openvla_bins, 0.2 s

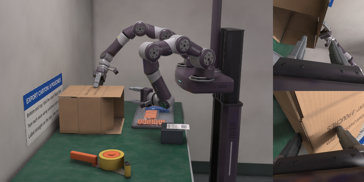R -237 -11 2065, -22 90 -38, -1 -39 -92, 94. L -23 21 1875, -80 -14 59, -1 -97 -24, 60. Base. Camera 658, 0 -97 -23

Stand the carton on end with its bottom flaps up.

128 128 128 128 128 128 255 128 128 128 128 128 128 163 128 128 128
